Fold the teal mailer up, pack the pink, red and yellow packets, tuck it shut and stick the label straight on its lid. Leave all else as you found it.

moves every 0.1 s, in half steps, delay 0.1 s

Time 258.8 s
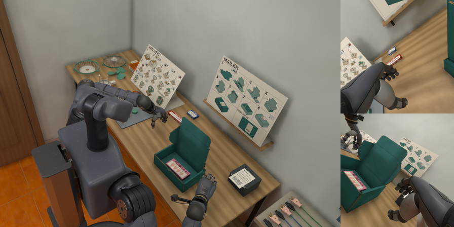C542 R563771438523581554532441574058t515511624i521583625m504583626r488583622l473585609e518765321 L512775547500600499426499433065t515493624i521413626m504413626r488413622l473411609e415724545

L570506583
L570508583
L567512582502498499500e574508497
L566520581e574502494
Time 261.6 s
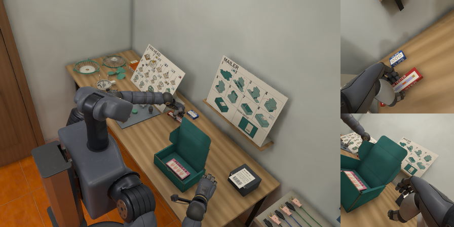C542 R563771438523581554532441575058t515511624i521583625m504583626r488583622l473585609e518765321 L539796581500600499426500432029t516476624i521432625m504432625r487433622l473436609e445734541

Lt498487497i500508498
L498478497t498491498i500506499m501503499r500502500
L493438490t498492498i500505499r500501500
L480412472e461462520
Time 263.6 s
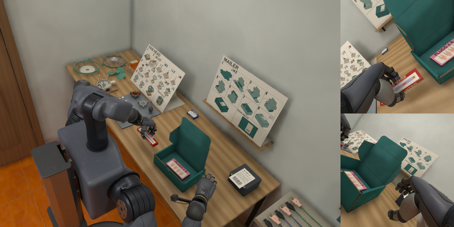C542 R563771438523581554532441575058t515511624i521583625m504583626r488583622l473585609e518765321 L499772507501600500418500443030t515477624i521432625m504432625r487433622l473436609e412727544

L550498404498500501500t500482496i500509498e639546496
L553498404498492501500e649548479
L563498412500488500500e654544462
L574498421500488500500t500484496
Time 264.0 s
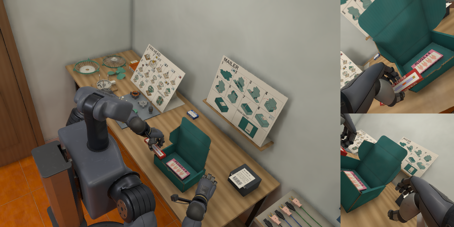C542 R563771438523581554532441575058t515511624i521583625m504583626r488583622l473585609e518764321 L509772490500600499421500439030t515477624i521432625m504432626r487433622l473436609e443736540

L581504431500490500500t500485496i500508498e627522445
L585516447500494500500t500486496e602496453
L590530471t500486497e571488465
L583550493m500504499e540502474
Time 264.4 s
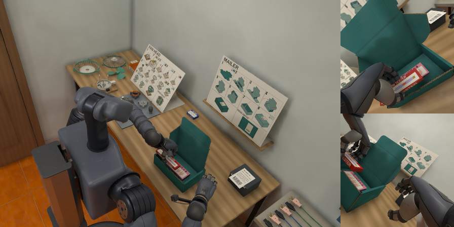C542 R563771438523581554532441574058t515511624i521583625m504583626r488583622l473585609e518764321 L528775478500600500424500435030t515477624i521432625m504432626r487433622l473436609e466738530

L567574509t500484496m500505498e515520480
L542574512i499509498
L517554507
L502530503
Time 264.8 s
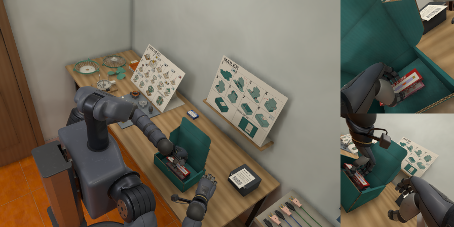C542 R563771438523581554532441575058t515511624i521583625m504583626r488583622l473585609e518764321 L538790479500600500424499435030t515477624i521432625m504432625r487433622l473436609e468742526

L500512503
hold
hold
hold
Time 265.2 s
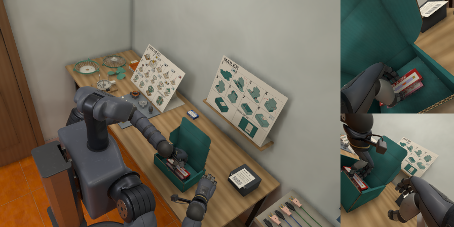C542 R563771438523581554532441575058t515511624i521583625m504583626r488583622l473585609e518764321 L538791480500600499424500435030t515477624i521432625m504432625r487433622l473436609e467743526

Lt500492498i500504499m500502499r500501500
Lt500501500i500501500m500501500r500501500
Lt500501500i500498500m500498500r500498500l500498500
Lt500502500i500497500m500497500r500497500l500497500
Lt500503500i500496500m500496500r500495500l500495500
Lt500507500i500492500m500491500r500490500l500488500
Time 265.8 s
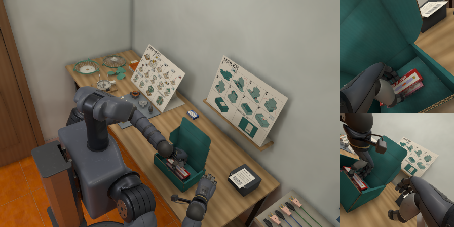C542 R563771438523581554532441575058t515511624i521583625m504583626r488583622l473585609e518764321 L538791480500600499424500435035t515480624i521430625m504430625r487430622l473433609e467743526

Lt500507500i500491500m500490500r500489500l500485500
Ll500488500
Lt500502500
hold
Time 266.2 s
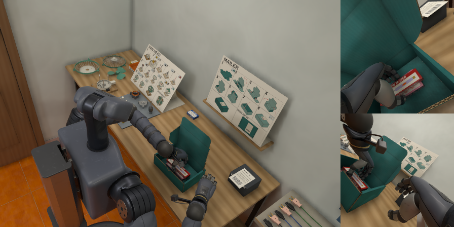C542 R563771438523581554532441575058t515511624i521583625m504583626r488583622l473585609e518764321 L538791480500600499424500435052t515487624i521421625m504420625r487419622l473418610e467743526

Li500499500
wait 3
L496478498
L487440495500504500500
L469418487500510500500e503462518
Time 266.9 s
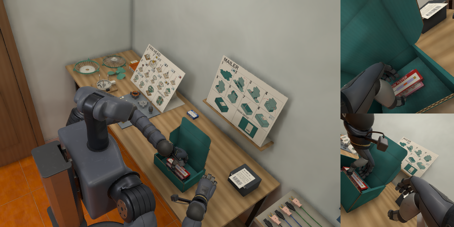C542 R563771438522581554532441574058t515511624i521583625m504583626r488583622l473585609e518764321 L536782479500600499423500436053t515487624i521420625m504419625r487419622l473417610e467741527

L447422476500518500500
L439442472500526500500
L445466477500532500500
L456482482501534502500
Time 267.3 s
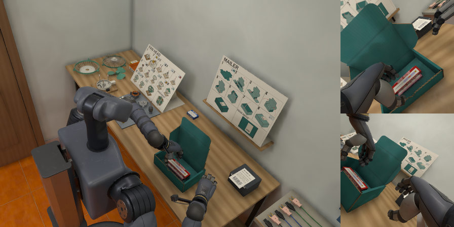C542 R563771438522581554532441574058t515511624i521583625m504583626r488583622l473585609e518764321 L525772474501600500413501450053t515487624i521420625m504419625r487419622l473417610e464735532

L462492485500536503500
L466496487498536501500
L466498487500536500500e461484525
L473498490500528500500
